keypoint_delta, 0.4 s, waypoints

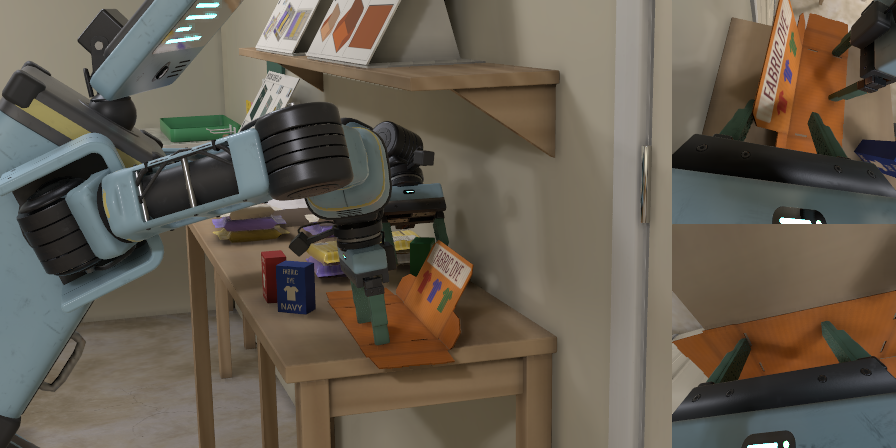R 38 447 1498, 12 99 2, -20 0 98, 100. L 116 385 1641, 13 76 -64, -98 1 -18, 72. Base. Camera 461, -1 20 98, 100 3 0

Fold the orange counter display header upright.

R500515500498501506497499496 L484499496560501512438502489 B500500500
